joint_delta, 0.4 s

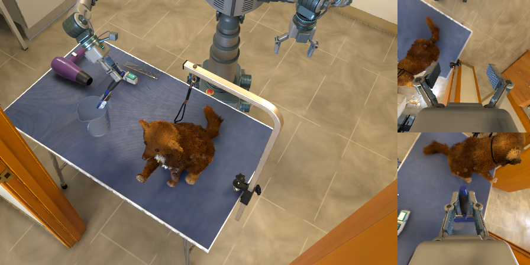R joints 120 68 -104 75 -45 74 -88, 580 -399 309, 33 64 -69, 93 -10 35, 18. L joints 134 23 -97 57 116 -116 38, 548 190 480, 0 0 -100, 0 100 0, 96. Torso joints 269. Base. Camera 1411 -72 1334, -52 -1 -85, -10 99 5

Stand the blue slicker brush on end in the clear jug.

R474487516386564506565483 B500500500
